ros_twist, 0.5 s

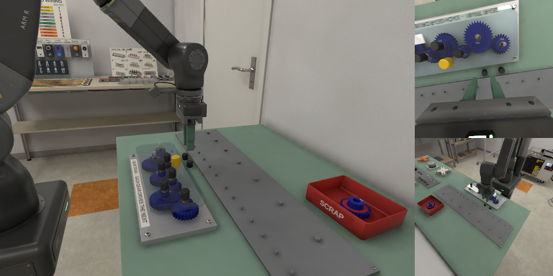R 491 69 61, 0 0 -100, 9 100 0, 29. Base. Camera 310 -550 323, 33 87 -35, 94 -34 3

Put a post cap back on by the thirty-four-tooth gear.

twist: {linear: {x: 0.006, y: 0.003, z: -0.053}, angular: {x: 0.00, y: -0.01, z: 0.12}}
gripper: {position: 0.029}
cmd_vel: {linear: {x: 0.000, y: 0.000}, angular: {z: 0.000}}
